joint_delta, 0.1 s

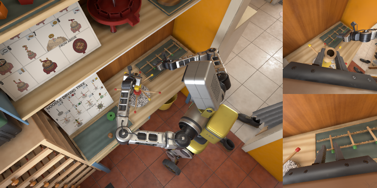R joints 56 54 -77 106 17 -63 -101, 556 -271 129, 75 -14 -64, -18 -98 0, 26. L joints 97 38 -91 96 -74 43 -14, 526 11 327, 30 -71 -64, -92 -39 0, 33. Torso joints 489. Base. Camera 41 527 1471, 29 -33 -90, -78 -62 -2

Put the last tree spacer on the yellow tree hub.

L495501498500496495498490 B500500500
